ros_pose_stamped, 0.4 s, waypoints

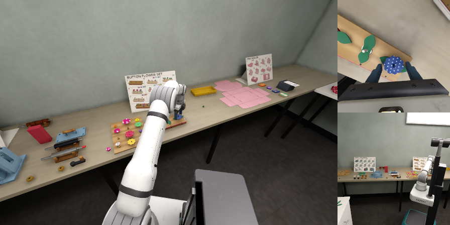R -41 -685 46, 0 1 -100, -40 -92 -1, 66. Base. Head -82 39. Camera -65 64 684, 10 -77 -63, -99 -13 0
pose: {position: {x: -0.0412, y: -0.6846, z: 0.0460}, orientation: {x: -0.979, y: 0.202, z: 0.000, w: 0.003}}
gripper: {position: 0.0659}
base: {forward: 0.0000, left: 0.0000, turn_left: 0.000}
head: {pan: -1.439, tilt: 0.683}

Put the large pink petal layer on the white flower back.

pose: {position: {x: 0.0225, y: -0.6691, z: 0.0874}, orientation: {x: -0.979, y: 0.202, z: 0.000, w: 0.003}}
gripper: {position: 0.0689}
base: {forward: 0.0001, left: 0.0000, turn_left: 0.000}
